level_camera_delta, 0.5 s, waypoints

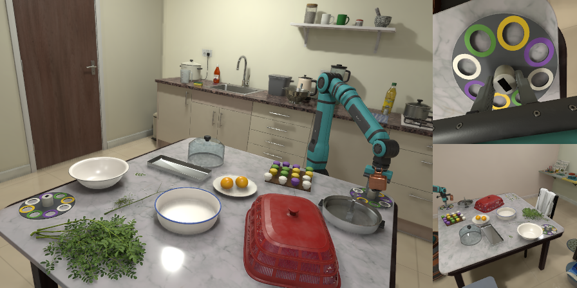R 802 619 1198, 0 100 -1, 82 0 -57, 35. Base. Camera 654, 3 34 94, 100 -9 0

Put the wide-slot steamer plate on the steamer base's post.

R468405468500504500493
